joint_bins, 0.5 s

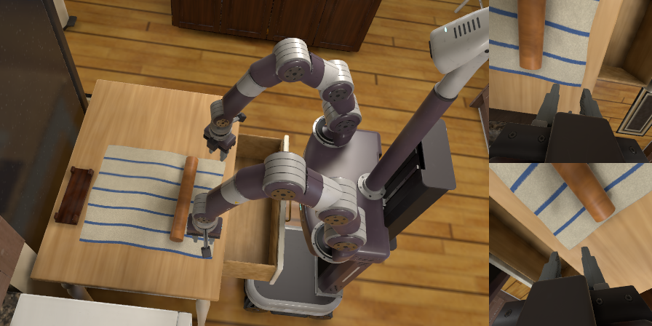R joints -12 24 21 104 0 30 -46, 423 -113 981, 0 0 -100, 84 -54 0, 36. L joints 0 24 21 105 0 30 -91, 430 189 979, 0 0 -100, -100 1 0, 36. Torso joints 767. Base. Camera 393 644 2235, -4 -50 -86, -99 -9 10

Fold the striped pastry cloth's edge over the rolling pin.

120 147 136 118 128 110 69 98 117 153 139 116 128 104 136 98 128 128 128 128
